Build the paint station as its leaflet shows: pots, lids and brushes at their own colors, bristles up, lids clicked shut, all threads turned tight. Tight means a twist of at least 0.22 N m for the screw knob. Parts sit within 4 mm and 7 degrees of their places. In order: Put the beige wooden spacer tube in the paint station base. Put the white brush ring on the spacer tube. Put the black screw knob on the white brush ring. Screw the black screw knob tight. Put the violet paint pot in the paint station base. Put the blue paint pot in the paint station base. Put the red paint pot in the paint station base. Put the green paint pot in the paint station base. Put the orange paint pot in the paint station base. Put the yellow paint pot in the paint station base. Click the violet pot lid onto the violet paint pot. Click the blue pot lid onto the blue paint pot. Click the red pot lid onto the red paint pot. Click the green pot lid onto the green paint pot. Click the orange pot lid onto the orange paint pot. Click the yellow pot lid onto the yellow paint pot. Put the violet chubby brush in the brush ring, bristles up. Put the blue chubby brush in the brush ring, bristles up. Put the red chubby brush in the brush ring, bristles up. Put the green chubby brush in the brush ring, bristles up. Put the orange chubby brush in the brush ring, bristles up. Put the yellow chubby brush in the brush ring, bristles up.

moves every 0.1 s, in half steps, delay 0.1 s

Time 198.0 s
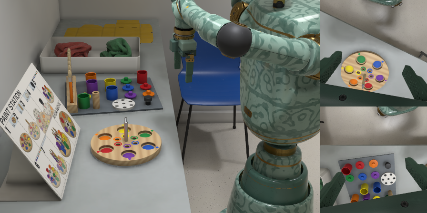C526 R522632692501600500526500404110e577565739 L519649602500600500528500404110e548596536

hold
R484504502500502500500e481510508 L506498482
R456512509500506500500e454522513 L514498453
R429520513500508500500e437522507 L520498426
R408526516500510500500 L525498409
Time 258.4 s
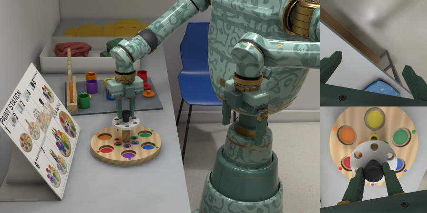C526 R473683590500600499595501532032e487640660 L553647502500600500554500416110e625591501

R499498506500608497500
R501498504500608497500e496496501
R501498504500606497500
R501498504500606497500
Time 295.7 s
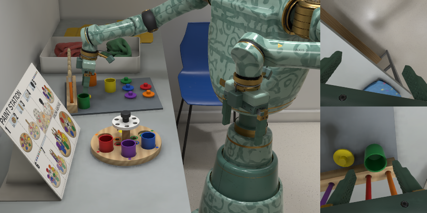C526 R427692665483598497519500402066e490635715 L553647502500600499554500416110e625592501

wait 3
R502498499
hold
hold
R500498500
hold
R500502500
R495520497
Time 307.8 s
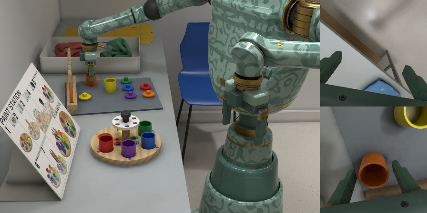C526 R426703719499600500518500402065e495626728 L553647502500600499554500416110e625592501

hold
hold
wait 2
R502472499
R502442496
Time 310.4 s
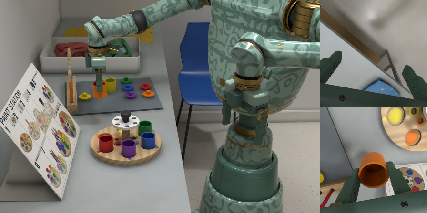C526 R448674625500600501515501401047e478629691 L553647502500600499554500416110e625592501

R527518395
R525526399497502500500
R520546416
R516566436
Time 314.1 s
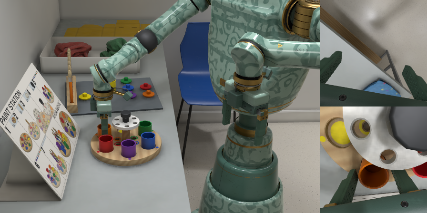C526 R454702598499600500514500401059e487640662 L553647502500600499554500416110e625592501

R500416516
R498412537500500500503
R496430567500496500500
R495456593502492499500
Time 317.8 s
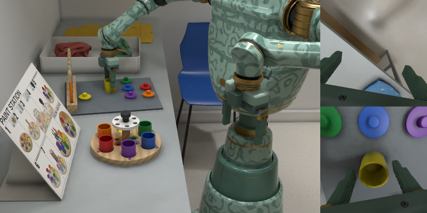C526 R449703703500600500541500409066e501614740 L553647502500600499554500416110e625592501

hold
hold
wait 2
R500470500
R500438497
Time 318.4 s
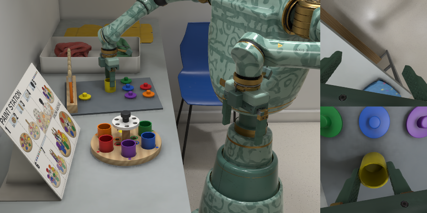C526 R449703704500600500541500409046e501614740 L553647502500600499554500416110e625592501

R504414486
R509408470500498500500
R514420443500488500500
R521442420499478498500
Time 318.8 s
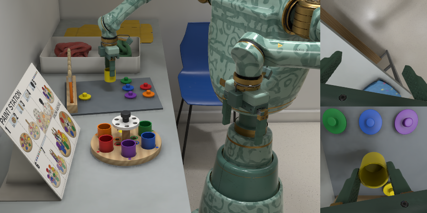C526 R449688701499600500541501409046e500601742 L553647502500600499554500416110e625592501

R523460403499474498500
R524470397500472500500
R523478393500472500500
R524480392500474500500
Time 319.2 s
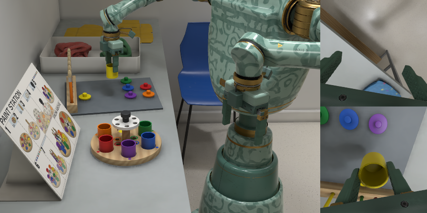C526 R454678682499600500557500418046e497610739 L553647502500600499554500416110e625592501

R524482392500474500500
R524484392500474500500
R524488392500474500500e463550414
R526490391500474500500e467542409
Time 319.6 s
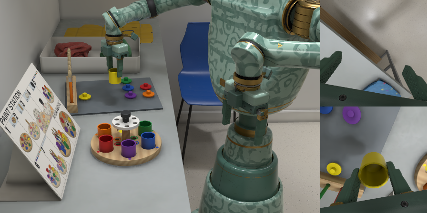C526 R459675659500600500571500430046e490624724 L553647502500600499554500416110e625592501

R526492391500474500500e470534407
R526492391498474501500e471526405
R527496392498472501500e477522403
R526498393498472501500e485520400
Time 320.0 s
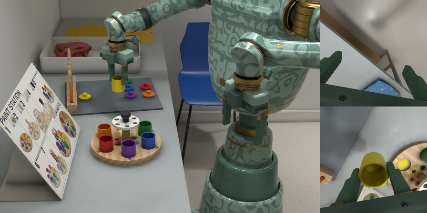C526 R464673636500600500583500445046e483631704 L553647502500600499554500416110e625592501

R524508397500474500500e495522403
R522524409500478500500e506528411
R516556436497486500500e526544439
R510584467e542556469
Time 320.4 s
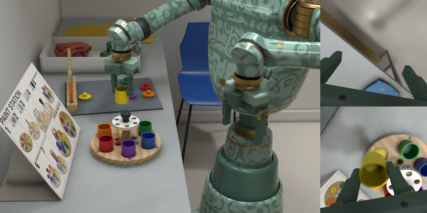C526 R469675615500600501592500461046e481636684 L553647502500600499554500416110e625592501

R503590490e544554488
R500574500
R500546503
hold
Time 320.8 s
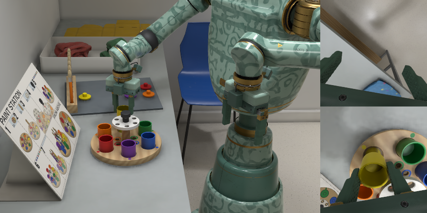C526 R470691610500600499593500464046e489646679 L553647502500600499554500416110e625592501

hold
hold
hold
R501514502
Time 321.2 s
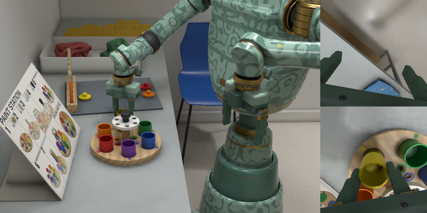C526 R470694610500600499593500464046e490647680 L553647502500600499554500416110e625592501

R501528502
R501530502
R500524503
R500520500500500500500
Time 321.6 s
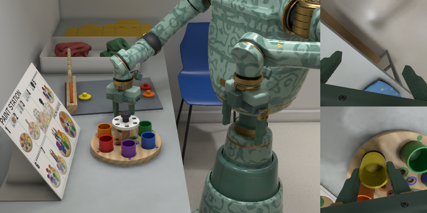C526 R470698611500600499593500464046e492648680 L553647502500600499554500416110e625592501

R500518500
hold
hold
R501502502500500500513
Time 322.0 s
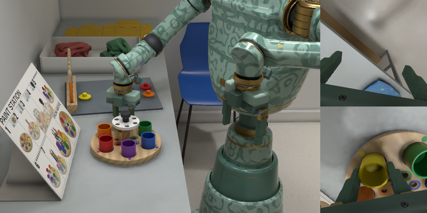C526 R470701611500600499593500464046e493649679 L553647502500600499554500416110e625592501

hold
hold
hold
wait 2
R500470500
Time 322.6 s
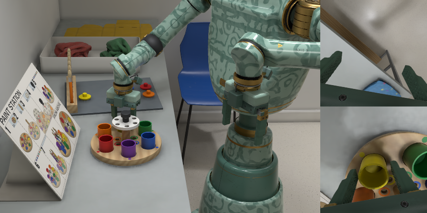C526 R470702611500600499593500464059e493649679 L553647502500600499554500416110e625592501

R501436502
R501410507
R500402520500502500493
R501420550500510500500
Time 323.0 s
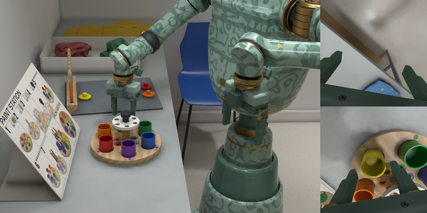C526 R470691611500600499593500464059e489645681 L553647502500600499554500416110e625592501

R502450580502520499492e484470576
R502478603502528499500
R502496613502530499493
R502504616502530499500
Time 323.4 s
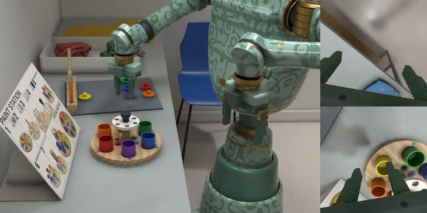C526 R470679625499600499588500452044e485639695 L553647502500600500554500416110e625592501

R503506617502530499500e532472612
R503506617502530499500
R503508617502528499500
R503508617502528499500
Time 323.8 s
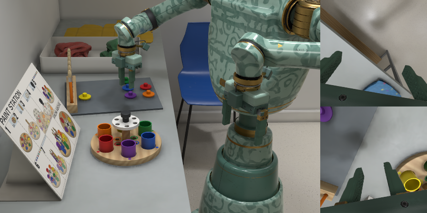C526 R471680649499600499576500435037e491633718 L553647502500600500554500416110e625592501

R503510617502530499500
R503512614500532500500
R503518607500532500500
R501538586500522500500
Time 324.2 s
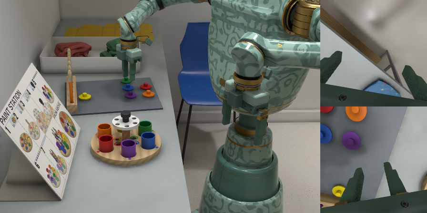C526 R471682674499600500559500419037e499614739 L553647502500600500554500416110e625592501

R499558564500512500500
R498570537499506498500
R501566514
R501542502
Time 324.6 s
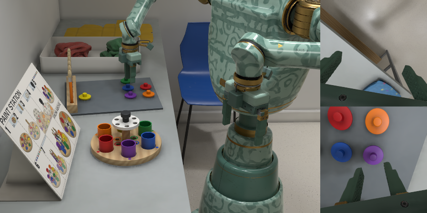C526 R471693688500600500550500413037e501602743 L553647502500600499554500416110e625592501

R502514499
R502500499
hold
R500502500
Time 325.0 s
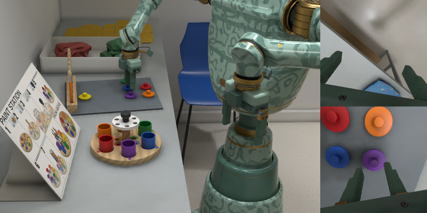C526 R471699688500600500550500413037e502607743 L553647502500600499554500416110e625592501

R500516500
R502532499
R502540499
R502536499
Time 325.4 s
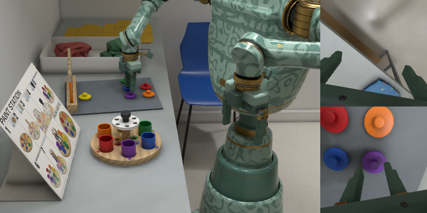C526 R471702688500600500550500413037e503611742 L553647502500600499554500416110e625592501

R503522500
hold
R500500500
R500500500501500502471
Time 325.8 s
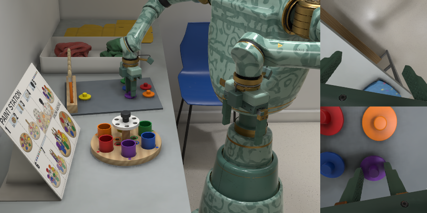C526 R472707688500600500550500413037e504616742 L553647502500600499554500416110e625592501

R500500500
R500498500500500500500
R500498500
hold
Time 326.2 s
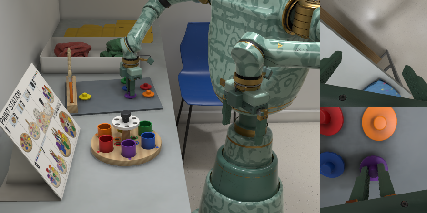C526 R472707688499600500550500413016e504616742 L553647502500600499554500416110e625592501

hold
R500468500
R500436500
R502406499
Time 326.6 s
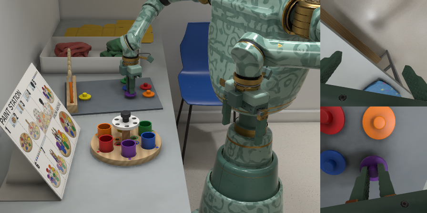C526 R471703688499600500550500413016e504614742 L553647502500600499554500416110e625592501

R503396490
R505404461499502498500
R506424429499506498500
R505448407502508499500
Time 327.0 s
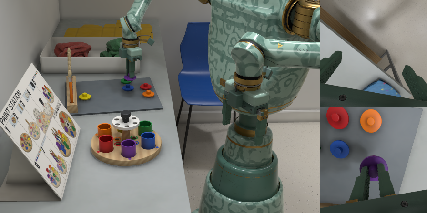C526 R472683682499600500549500413016e500597743 L553647502500600499554500416110e625592501

R506464394502510499500
R505474384500510500500
R503478381498510501500
R503480381498508501500e450564392
